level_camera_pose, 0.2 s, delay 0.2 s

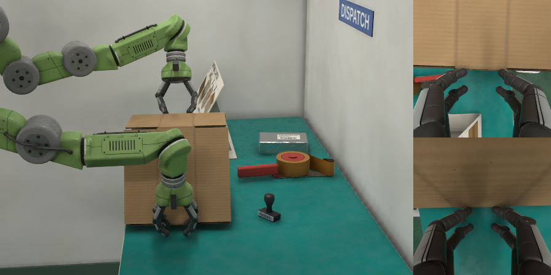R -97 740 1442, 0 97 25, 100 0 1, 34, tips 18 -24 147, 18 26 147, -18 25 147, -18 -25 147. L -102 527 1795, 1 91 -40, -100 0 -2, 55, tips 19 36 147, 18 -35 146, -18 -36 147, -18 35 147. Base. Camera 765, -1 32 95, 100 2 0
R476685610500597525600500501034t500500500i500500500m500500500r500500500 L475632699501591460400500498055t500500500i500500500m500500500r500500500 B500500500

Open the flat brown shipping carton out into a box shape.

R476684616500588547600500501035t501500500i500499500m500501500 L475628686500590457400500498055t500499501i500499501
